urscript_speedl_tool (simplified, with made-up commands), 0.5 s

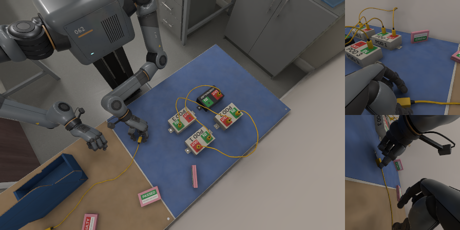R -342 726 96, 12 75 -65, 94 -30 -17, 16, tips 16 24 123, 25 69 125, 6 43 75, -13 40 66. L -170 777 150, -11 85 -52, -99 -13 -1, 17, tips 17 -23 123, 26 -69 125, 6 -44 75, -13 -40 67. Base. Camera 800, -1 94 33, 100 1 0

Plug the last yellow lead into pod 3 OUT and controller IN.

right: speedl(in_tool([0.000, 0.000, 0.000, 0.00, 0.00, 0.00]), a=5)
right: rq_move(213)
right: set_thumb([0.000, 0.000, 0.000])
right: set_index([0.000, 0.000, 0.000])
right: set_middle([0.000, 0.000, 0.000])
right: set_ring([0.000, 0.000, 0.000])
left: speedl(in_tool([-0.008, -0.002, 0.012, 0.00, 0.00, 0.00]), a=5)
left: rq_move(213)
left: set_thumb([0.000, -0.003, 0.000])
left: set_index([0.000, 0.003, 0.000])
left: set_middle([0.000, 0.000, 0.000])
left: set_ring([0.000, 0.000, 0.000])
set_base([0.000, 0.000, 0.000])
